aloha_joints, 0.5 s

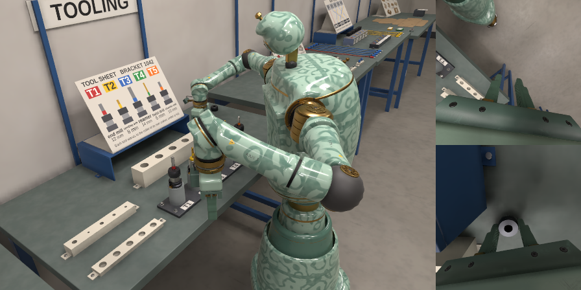R joints 84 82 -95 110 -124 85 30, 400 -434 843, 1 1 -100, -42 -91 -1, 40. L joints 107 89 -77 114 152 -139 80, 368 456 1064, 0 0 -100, 0 100 0, 30. Torso joints 288. Base. Camera 367 1116 1602, -2 -88 -48, -100 5 -4
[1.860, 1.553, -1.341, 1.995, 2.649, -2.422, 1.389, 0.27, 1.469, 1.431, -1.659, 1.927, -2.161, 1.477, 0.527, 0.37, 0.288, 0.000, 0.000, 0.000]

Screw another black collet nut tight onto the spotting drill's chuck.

[1.860, 1.552, -1.341, 1.994, 2.648, -2.421, 1.387, 0.27, 1.556, 1.439, -1.587, 2.022, -2.184, 1.674, 0.516, 0.28, 0.288, 0.000, 0.000, 0.000]
